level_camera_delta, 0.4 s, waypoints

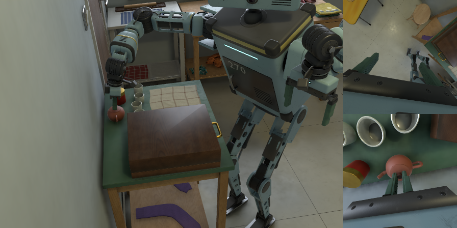R -317 925 1309, -17 99 -2, 14 1 -99, 13. L 342 594 772, 0 100 0, -63 0 78, 110. Base. Camera 998, -3 60 80, 100 6 0

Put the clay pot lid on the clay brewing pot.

R500496500500500500513 L500500500 B501500500
